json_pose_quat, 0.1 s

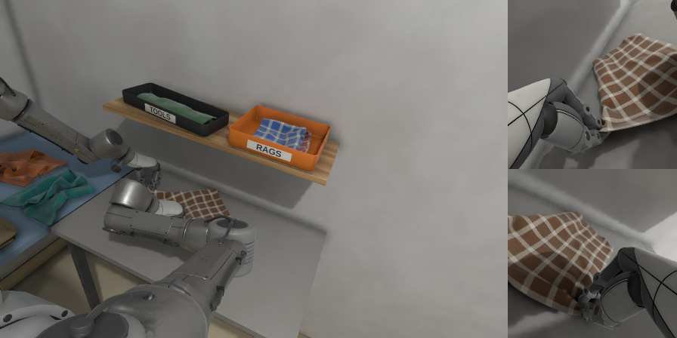R 601 69 19, 2 -2 -100, 84 -55 3, 0, tips 17 40 134, 27 50 134, 6 51 135, -11 52 132. L 718 245 43, 4 0 -100, -79 62 -3, 0, tips 17 -43 135, 27 -52 135, 8 -54 137, -12 -51 132. Base. Camera 62 -352 752, 78 25 -57, 38 -91 13
{"right": {"position": [0.601, 0.069, 0.019], "rotation": [0.013, 0.880, 0.475, 0.004], "gripper": 0.000, "thumb": [0.017, 0.040, 0.134], "index": [0.027, 0.050, 0.134], "middle": [0.006, 0.051, 0.135], "ring": [-0.011, 0.052, 0.132]}, "left": {"position": [0.718, 0.245, 0.043], "rotation": [0.018, -0.437, 0.899, -0.010], "gripper": 0.000, "thumb": [0.017, -0.043, 0.135], "index": [0.027, -0.052, 0.135], "middle": [0.008, -0.054, 0.137], "ring": [-0.012, -0.051, 0.132]}, "base": [0.000, 0.000, 0.000]}

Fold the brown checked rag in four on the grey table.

{"right": {"position": [0.597, 0.062, 0.027], "rotation": [0.009, 0.871, 0.490, -0.001], "thumb": [0.019, 0.061, 0.127], "index": [0.022, 0.040, 0.130], "middle": [0.006, 0.045, 0.132]}, "left": {"position": [0.711, 0.241, 0.049], "rotation": [0.013, -0.453, 0.891, -0.005], "thumb": [0.020, -0.068, 0.125], "index": [0.021, -0.040, 0.129], "middle": [0.006, -0.044, 0.132]}}
